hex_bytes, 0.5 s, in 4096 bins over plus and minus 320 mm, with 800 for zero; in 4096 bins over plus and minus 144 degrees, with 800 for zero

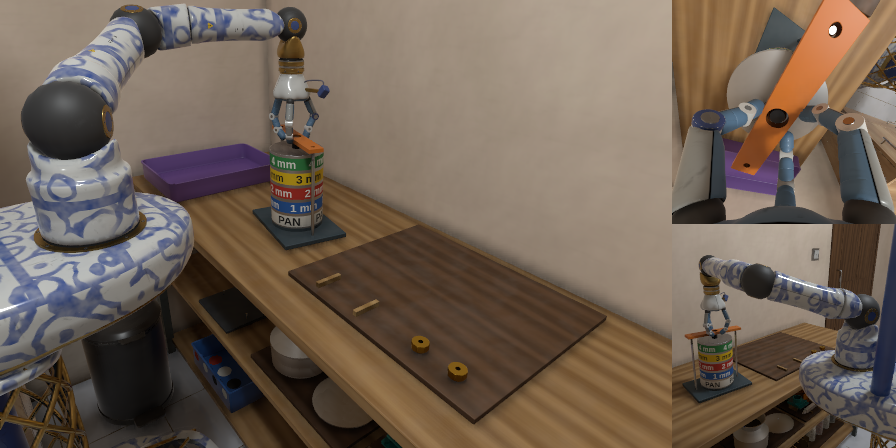R -98 304 1123, 1 100 -2, -88 0 -48, 41, tips 0 -34 147, 20 16 145, -20 16 144. Base. Camera 553, 1 43 90, 100 -3 0

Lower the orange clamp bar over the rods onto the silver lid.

8027FD84F800800800D268008008008008008007FB7F7800800800800
